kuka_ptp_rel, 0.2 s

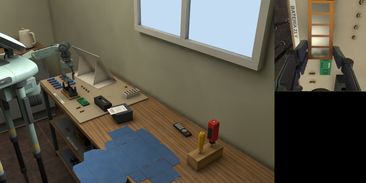R joints -72 109 59 119 -123 -106 -131, 568 37 164, 0 0 -100, 96 -28 0, 51. Torso joints 562. Base. Camera -561 -1519 980, 69 56 -45, 62 -79 -3

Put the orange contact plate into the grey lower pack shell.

PTP_REL {A1 0.06, A2 -0.34, A3 0.51, A4 0.34, A5 0.51, A6 0.34, A7 -0.03}
GRIP(43.5)
